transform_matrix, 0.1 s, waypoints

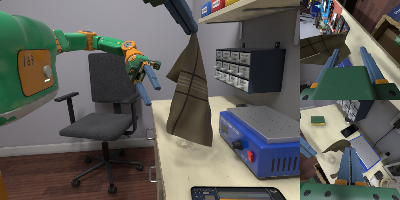R 463 -4 1048, 56 53 -64, 77 -61 17, 2. L 378 110 882, 28 -80 -53, -45 38 -81, 50. Camera 362 -443 1017, 2 96 -26, 100 -3 -6
right matrix: 0.305 0.772 0.558 0.463 0.590 -0.613 0.526 -0.004 0.748 0.169 -0.642 1.048; gripper: 0.002
left matrix: -0.851 -0.448 0.276 0.378 -0.459 0.377 -0.805 0.110 0.257 -0.811 -0.526 0.882; gripper: 0.050

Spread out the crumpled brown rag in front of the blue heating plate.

right matrix: 0.306 0.772 0.557 0.463 0.588 -0.613 0.527 -0.003 0.749 0.167 -0.642 1.047; gripper: 0.000
left matrix: -0.752 -0.605 0.262 0.379 -0.495 0.256 -0.830 0.105 0.435 -0.754 -0.492 0.878
